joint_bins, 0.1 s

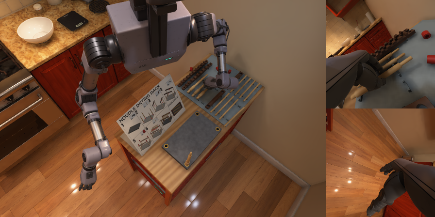R joints -17 23 97 -5 -69 0, 299 -495 46, -40 -46 -79, 91 -8 -41, 96, tips 15 -12 123, 26 105 124, 5 106 125, -16 106 122, -40 102 103. L joints -47 41 114 59 -98 -143, 4 402 45, -13 -5 -99, 90 42 -14, 10, tips 14 -36 124, 22 -60 125, 5 -61 125, -11 -40 62, -27 -38 56. Torso joints 692. Base. Camera 688 -205 1204, -47 19 -86, 36 93 0

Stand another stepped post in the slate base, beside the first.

128 128 128 128 128 128 255 128 128 128 128 128 128 128 128 128 128 128 128 128 128 128 127 131 131 132 129 135 0 128 128 128 128 128 128 128 129 128 128 128 127 128 128 128 128 128 128 128
